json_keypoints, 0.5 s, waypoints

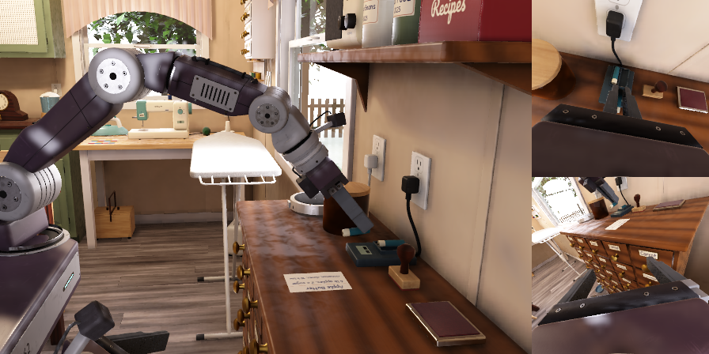R 379 -187 -9, 66 67 -35, 69 -72 -6, 110. L 680 67 73, 64 -3 -77, -4 -100 0, 12. Camera 403 -694 348, 13 96 -24, 99 -13 1
{"right": {"points": [300.1, -266.8, 32.9, 334.3, -140.0, -4.4, 424.3, -233.4, -12.8]}, "left": {"points": [602.9, 70.3, 164.7, 679.1, 51.3, 72.6, 680.2, 83.1, 72.4]}}

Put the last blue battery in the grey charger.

{"right": {"points": [299.7, -266.8, 32.9, 333.9, -140.1, -4.3, 424.0, -233.5, -12.6]}, "left": {"points": [665.2, 62.5, 148.2, 748.0, 48.7, 61.8, 748.9, 68.7, 61.9]}}
